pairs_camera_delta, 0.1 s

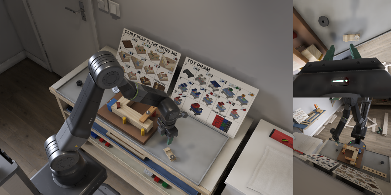R 97 200 1310, 0 65 76, 49 66 -57, 50. Base. Camera 1226, 0 -66 -75

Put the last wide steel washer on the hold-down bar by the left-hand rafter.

position x=+21 y=+45 z=-4 rotation rx=+0.0 ry=+1.2 rz=+1.6 | base forward=+0 left=+0 turn_left=+0.0
